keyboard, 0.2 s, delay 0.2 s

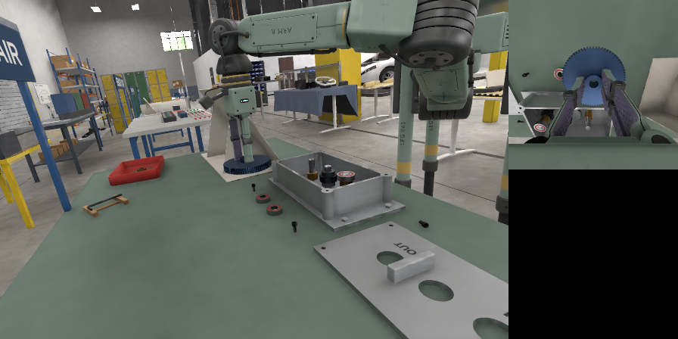R -40 161 632, -1 100 0, -33 0 94, 28. Base. Camera 1139, -4 30 95, 99 12 0

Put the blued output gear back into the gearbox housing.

> d51 w13 x28
